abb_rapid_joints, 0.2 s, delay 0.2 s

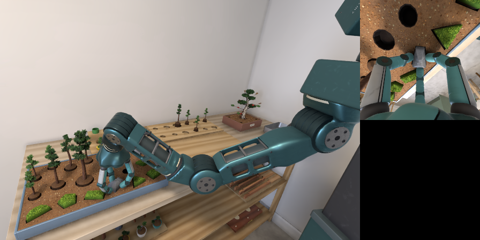R joints -84 55 72 -32 -100 -138, 194 560 49, -1 0 -100, -88 -48 1, 31, tips 0 -25 151, 20 11 152, -20 12 152. Torso joints 542. Base. Camera -278 468 477, 91 -20 -37, -17 -98 10
MoveAbsJ [-84.3,55.0,72.1,-32.5,-100.4,-137.9], vmax, fine, tool0;
g_MoveTo 30.6;
Set_thumb [0.0,-24.9,151.5];
Set_index [19.8,11.4,151.7];
Set_middle [-20.0,11.5,151.6];
Set_torso [542.2];
Set_base [0.0,0.0,0.0];

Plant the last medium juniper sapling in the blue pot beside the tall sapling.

MoveAbsJ [-84.3,55.6,72.6,-32.6,-101.3,-138.5], vmax, fine, tool0;
g_MoveTo 38.0;
Set_thumb [0.0,-30.2,151.4];
Set_index [22.5,12.8,151.6];
Set_middle [-22.2,13.1,151.5];
Set_base [-0.2,0.0,0.0];
